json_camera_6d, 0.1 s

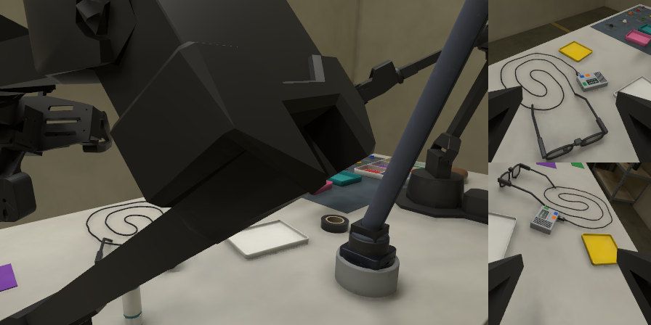R 130 -72 883, -84 52 -15, -46 -53 71, 66. L -226 -27 499, 16 20 97, 99 0 -17, 66. Camera 340, 0 -97 -24
{"right": {"position": [0.130, -0.072, 0.883], "rotation": [-0.289, -0.667, -0.687, -0.459, -0.533, 0.711], "gripper": 0.066}, "left": {"position": [-0.226, -0.027, 0.499], "rotation": [0.032, -0.980, 0.196, 0.986, -0.001, -0.166], "gripper": 0.066}}

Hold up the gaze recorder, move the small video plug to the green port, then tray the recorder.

{"right": {"position": [0.130, -0.072, 0.883], "rotation": [-0.289, -0.667, -0.687, -0.459, -0.533, 0.711], "gripper": 0.066}, "left": {"position": [-0.226, -0.027, 0.499], "rotation": [0.032, -0.980, 0.196, 0.986, -0.001, -0.166], "gripper": 0.066}}
